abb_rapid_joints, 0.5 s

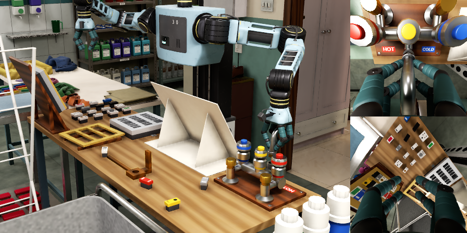R joints 143 100 -118 125 -82 115 74, 320 -399 355, 0 0 -100, -71 71 0, 27, tips 19 -22 131, 19 22 131, -19 22 131, -19 -22 131. L joints 96 138 -111 106 -100 75 -120, 128 608 138, 0 0 -100, 0 -100 0, 13, tips 19 14 130, 19 -15 130, -19 -5 128, -19 5 127. Torso joints 845. Base. Camera 1207 1537 684, -56 -77 -31, -81 59 -1
T_ROB_R: MoveAbsJ [143.1,100.1,-118.3,125.4,-82.0,114.6,74.2], vmax, fine, tool0;
T_ROB_R: g_MoveTo 27.2;
T_ROB_R: Set_thumb [18.6,-21.7,131.2];
T_ROB_R: Set_index [18.6,21.7,131.3];
T_ROB_R: Set_middle [-18.6,21.7,131.3];
T_ROB_R: Set_ring [-18.6,-21.8,131.3];
T_ROB_L: MoveAbsJ [96.4,137.9,-111.4,106.2,-99.6,75.0,-119.6], vmax, fine, tool0;
T_ROB_L: g_MoveTo 13.1;
T_ROB_L: Set_thumb [18.8,14.0,129.8];
T_ROB_L: Set_index [18.6,-15.3,130.3];
T_ROB_L: Set_middle [-18.6,-5.1,127.7];
T_ROB_L: Set_ring [-18.6,5.2,127.4];
Set_torso [844.7];
Set_base [0.0,0.0,0.0];

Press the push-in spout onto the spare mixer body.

T_ROB_R: Set_thumb [18.6,-21.9,131.3];
T_ROB_R: Set_index [18.6,21.7,131.4];
T_ROB_R: Set_middle [-18.6,21.7,131.4];
T_ROB_R: Set_ring [-18.6,-21.7,131.4];
T_ROB_L: MoveAbsJ [96.4,137.5,-112.5,105.9,-100.1,73.8,-119.3], vmax, fine, tool0;
T_ROB_L: g_MoveTo 0.0;
T_ROB_L: Set_thumb [18.7,-5.0,120.7];
T_ROB_L: Set_index [18.6,14.3,113.9];
T_ROB_L: Set_middle [-18.6,16.0,114.1];
T_ROB_L: Set_ring [-18.6,-15.0,114.5];
Set_base [-0.1,-0.1,0.0];
